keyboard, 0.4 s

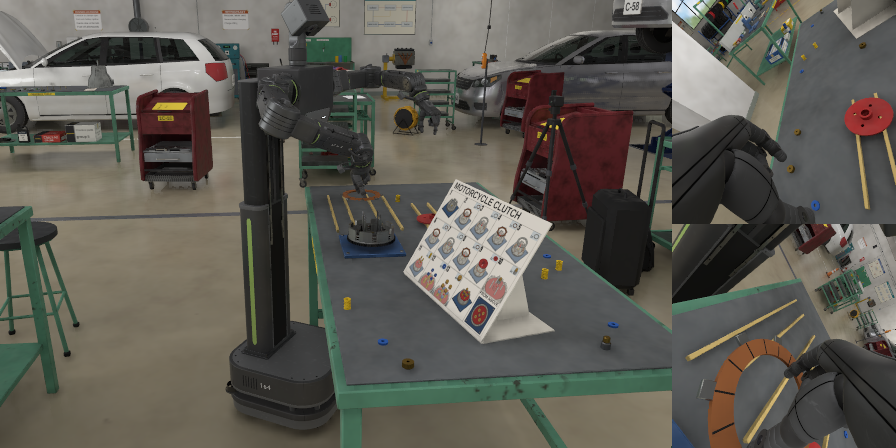R 84 514 1903, 26 96 6, -25 0 97, 47, tips 14 0 106, 13 82 106, 5 37 62, -8 34 56, -18 33 50. L 353 365 2267, 0 100 0, -65 0 76, 34, tips 13 -8 105, 13 -71 105, 5 -37 62, -8 -34 56, -18 -33 50. Base. Camera 1504, 0 31 95, 100 0 0

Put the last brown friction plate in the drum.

R> d17 r1 s84 q3 z33 thumb 1 -1 -1
